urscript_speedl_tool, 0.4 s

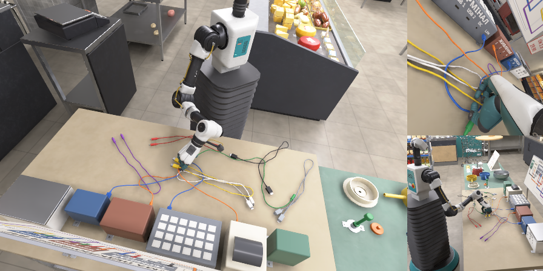R -20 909 592, -17 98 12, -58 0 -81, 2, tips 18 35 106, 18 60 108, 6 44 72, -10 41 62, -22 40 57. Base. Camera 910, 5 75 66, 100 -7 0

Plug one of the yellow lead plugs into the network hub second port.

speedl(in_tool([-0.007, 0.004, -0.034, 0.00, 0.00, 0.00]), a=5)
rq_move(244)
set_thumb([0.000, 0.003, -0.002])
set_index([0.000, 0.000, 0.000])
set_middle([0.000, -0.002, 0.003])
set_ring([0.000, 0.000, 0.004])
set_little([0.002, 0.001, 0.006])
set_base([0.000, 0.000, 0.000])
